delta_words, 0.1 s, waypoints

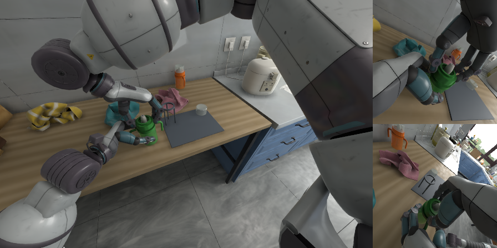R -159 313 347, 1 100 -2, 88 0 47, 57, tips 21 18 153, 30 96 154, 5 95 154. L -164 378 347, 74 48 47, 53 0 -85, 60, tips 22 -14 153, 30 -93 154, 7 -94 154. Base. Camera 429, 0 69 72, 100 0 0

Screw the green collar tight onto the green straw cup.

R right 2 cw 29 close 15t503525496i500485497m500491498 L right 1 tipaway 0 close 14t502457491i500525494m500516495 B500500500
